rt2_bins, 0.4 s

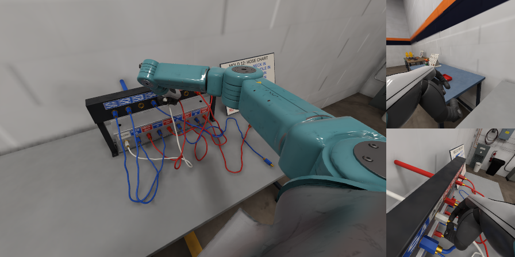R 630 -372 1046, 45 7 -89, -27 -94 -21, 0, tips 16 38 106, 18 56 110, 6 44 64. L 392 476 1064, 68 -21 -71, -52 -81 -25, 17, tips 17 -25 106, 17 -70 107, 6 -44 74. Base. Head -42 42. Camera 103 -55 1449, 55 -50 -67, -67 -74 0

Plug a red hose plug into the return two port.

0 125 128 127 131 127 128 255 128 128 128 128 128 128 128 129 127 128 128 128 128 128 128 211 128 128 128 128 128 128 128 128 128 128 128 128 128 128
